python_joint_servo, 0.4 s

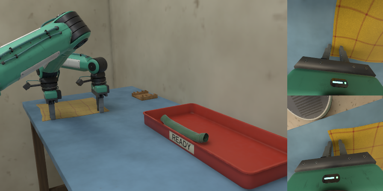R joints 114 -17 -112 90 116 -63 103, 398 222 13, 0 0 -100, 11 99 0, 24. L joints 94 40 -98 96 92 -85 51, 612 197 13, 0 1 -100, 10 100 1, 29. Torso joints 478. Base. Camera 167 -1017 397, 47 85 -25, 87 -50 -3
right.servo_j([1.982, -0.303, -1.955, 1.571, 2.016, -1.094, 1.795])
right.gripper.move(0.024)
left.servo_j([1.636, 0.693, -1.705, 1.681, 1.602, -1.481, 0.887])
left.gripper.move(0.029)
torso.move(0.478)
base.move(0.000, 0.000, 0.000)

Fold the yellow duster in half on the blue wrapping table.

right.servo_j([1.982, -0.302, -1.951, 1.568, 2.023, -1.105, 1.790])
right.gripper.move(0.000)
left.servo_j([1.638, 0.693, -1.702, 1.683, 1.607, -1.483, 0.887])
left.gripper.move(0.000)
